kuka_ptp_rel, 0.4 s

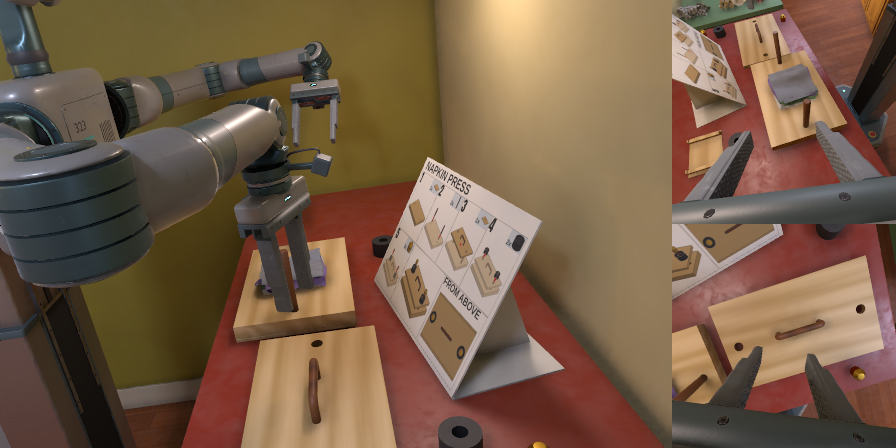R joints 91 55 -92 132 -93 89 -77, 466 -253 187, 4 -2 -100, -44 -90 0, 59. L joints 87 75 -83 97 133 -85 -78, 509 373 284, -12 -69 -72, -98 18 0, 85. Torso joints 752. Base. Camera 557 -965 565, -2 93 -36, 99 -3 -14

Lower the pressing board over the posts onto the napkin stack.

R: PTP_REL {A1 -2.28, A2 3.49, A3 0.77, A4 -3.61, A5 3.09, A6 -2.72, A7 3.98}
R: GRIP(57.2)
